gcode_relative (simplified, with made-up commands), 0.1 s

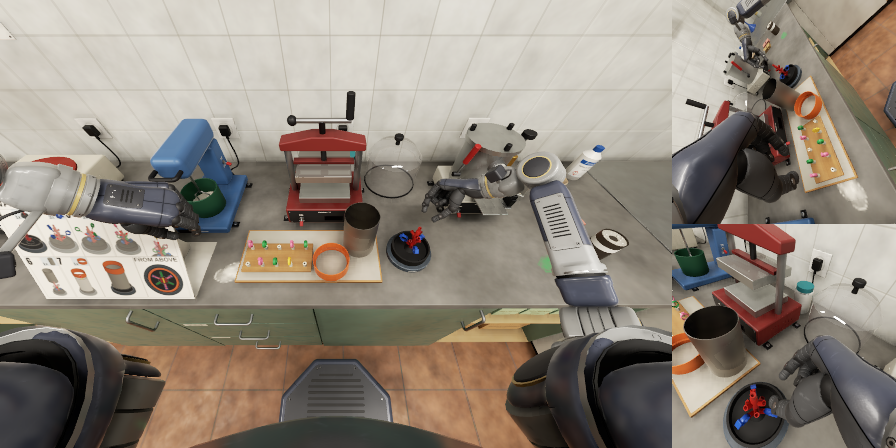R 506 -261 167, -26 43 -87, 89 44 -5, 13, tips 15 27 124, 15 66 126, 7 44 74, -10 40 66, -21 39 59. L 351 290 291, 24 5 -97, -20 98 0, 12, tips 15 -28 124, 15 -66 125, 7 -43 74, -10 -40 66, -21 -39 59. Base. Head 0 53. Camera 107 0 640, 61 0 -80, 0 -100 0

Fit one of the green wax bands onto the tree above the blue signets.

T1 G91 G1 X0.0 Y13.6 Z3.5 A-0.8 B-1.8 C1.3 S12.8
T2 G91 G1 X0.0 Y0.0 Z0.0 A0.0 B0.0 C0.0 S12.7
